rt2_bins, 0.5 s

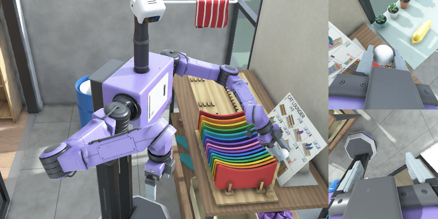R 329 -429 419, 0 0 -100, 0 -100 0, 94. L 675 61 283, 71 -4 -71, -31 -92 -26, 41. Base. Camera 619 -1103 1244, -31 75 -59, 91 41 4

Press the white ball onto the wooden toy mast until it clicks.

0 128 128 128 128 128 128 0 127 130 126 112 83 185 168 128 128 128
